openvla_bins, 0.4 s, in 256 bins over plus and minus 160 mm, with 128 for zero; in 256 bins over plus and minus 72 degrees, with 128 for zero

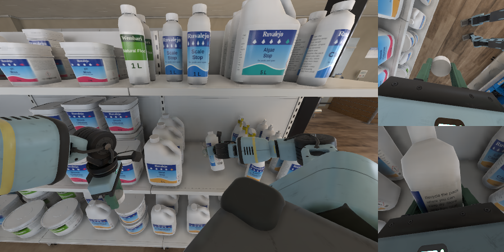R 153 144 798, -4 14 99, 98 -18 7, 74. L -231 226 402, 0 89 45, 24 44 -87, 43. Camera 628, 0 -89 -46

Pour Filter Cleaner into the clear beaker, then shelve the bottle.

121 127 117 153 124 135 145 128 128 128 128 128 128 72
